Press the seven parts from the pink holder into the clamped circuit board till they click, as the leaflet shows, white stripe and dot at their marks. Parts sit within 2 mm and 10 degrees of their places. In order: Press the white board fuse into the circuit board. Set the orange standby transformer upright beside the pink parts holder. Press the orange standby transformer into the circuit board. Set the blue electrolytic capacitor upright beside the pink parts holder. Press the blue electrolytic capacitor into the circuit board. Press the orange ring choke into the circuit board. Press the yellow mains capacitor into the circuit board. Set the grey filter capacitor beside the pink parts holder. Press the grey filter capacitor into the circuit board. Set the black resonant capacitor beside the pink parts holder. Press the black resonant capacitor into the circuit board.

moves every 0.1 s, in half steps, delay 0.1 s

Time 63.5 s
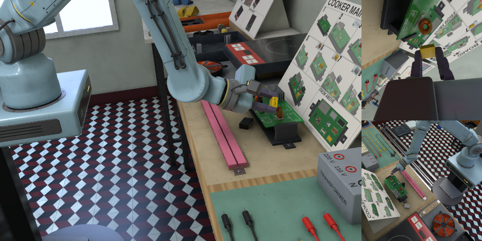C526 R542595443591541507519444581025e464498441

R494500515434474468500
R494504515439478471500
R494510515448482476500
R497518509465490483500
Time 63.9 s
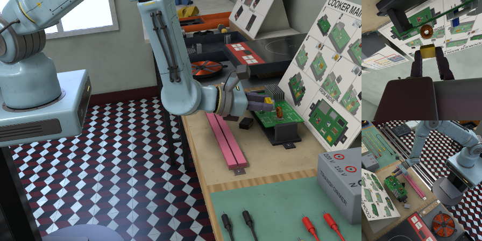C526 R540595447596525509494487599025e470503447

R499524504482496491500
R500518502493498495500e507524491
Re501508494
hold
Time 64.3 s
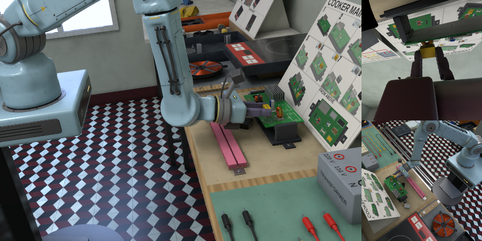C526 R540599448598520510490500599025e474509447

hold
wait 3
R498504502500498500500
R499508504
R500508502
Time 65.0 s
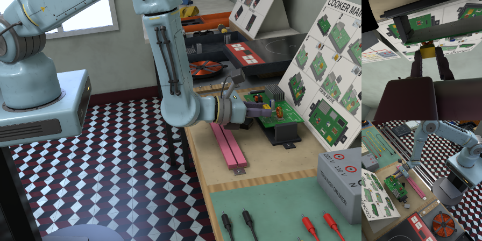C526 R540599448597520511489500599025e474510447

R500508502
R500508500
R500508500
R500506498
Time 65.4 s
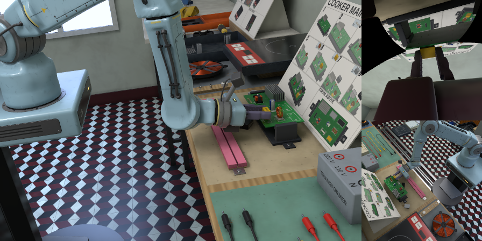C526 R540601448597520511489500599025e474511446

R501506496500500502500
R501506494
R501506492
R501506492
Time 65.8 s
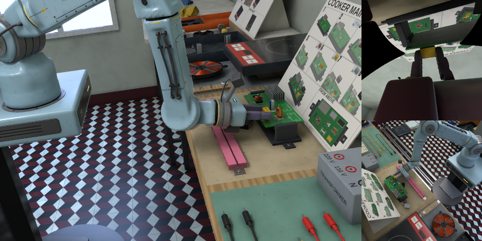C526 R540601448597519512488500599025e474511446

hold
R502508498
R500512500
R500516502
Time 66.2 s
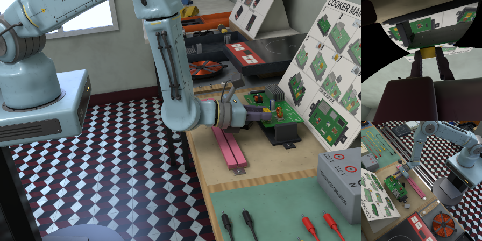C526 R540601448597520511488500599025e474512446

R500516502
hold
R500510500
hold
hold
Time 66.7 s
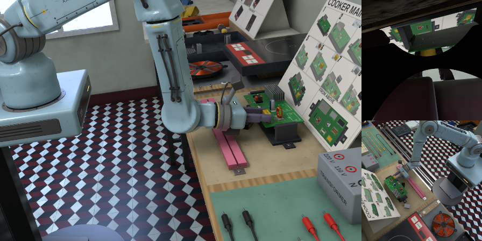C526 R540603448598519511489500599025e475513446

R500506500
R500504502500500502510
R500502502500500502507
R500502502
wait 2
